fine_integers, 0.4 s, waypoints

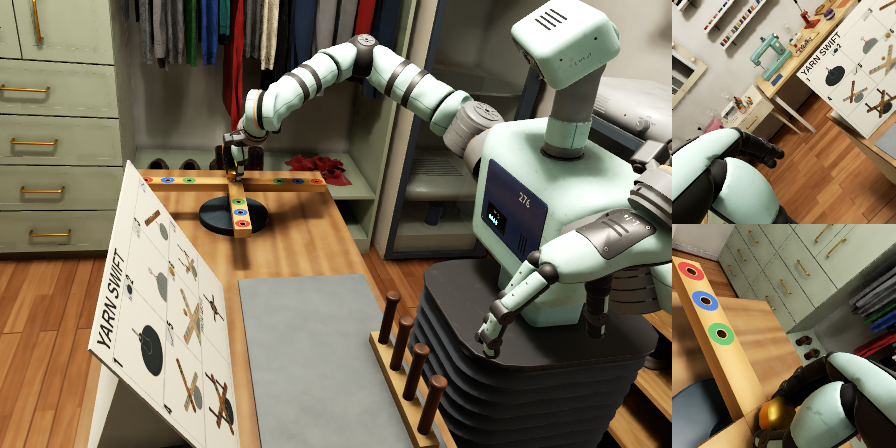R 555 -383 119, -1 1 -100, 37 -93 -1, 26, tips 14 20 104, 18 58 105, 3 59 105. L 381 431 371, 0 0 -100, -100 0 0, 81, tips 13 10 103, 18 -89 104, 3 -90 105. Base. Camera 647 684 626, -27 -83 -50, -96 24 13
55542,-38268,11899,-30793,-5857,61,2612,1398,1963,10445,1805,5779,10511,315,5892,10527,38124,43143,37065,22212,-22179,-25,8060,1269,1032,10331,1783,-8904,10426,346,-8953,10525,0,0,0

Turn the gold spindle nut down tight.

55497,-38276,11910,-31186,3529,128,1112,1334,2174,10438,1765,5685,10476,334,5685,10474,38124,43157,37073,22214,-22188,0,8060,1269,1032,10331,1783,-8904,10426,346,-8953,10525,-25,-21,0
